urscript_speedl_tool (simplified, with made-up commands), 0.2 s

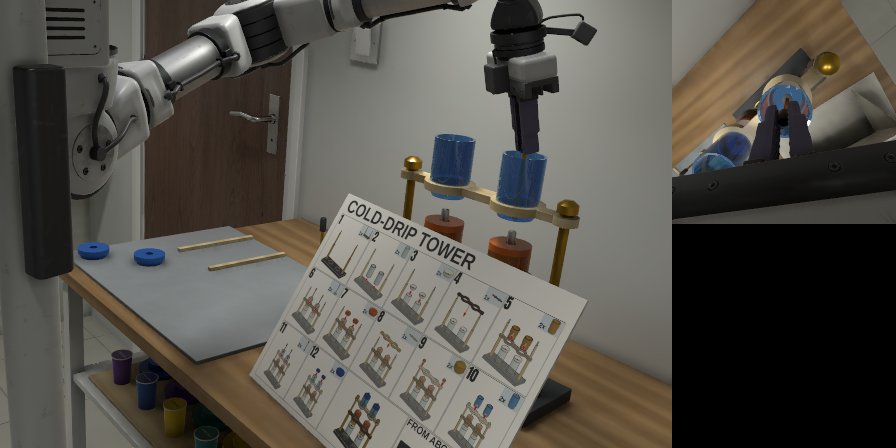R 272 178 991, 25 97 6, 22 0 -98, 10. Base. Camera 548, 2 30 95, 100 -8 0

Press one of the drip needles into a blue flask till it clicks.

speedl(in_tool([0.008, -0.003, -0.032, 0.00, 0.00, 0.00]), a=5)
rq_move(255)
set_base([0.000, 0.000, 0.00])
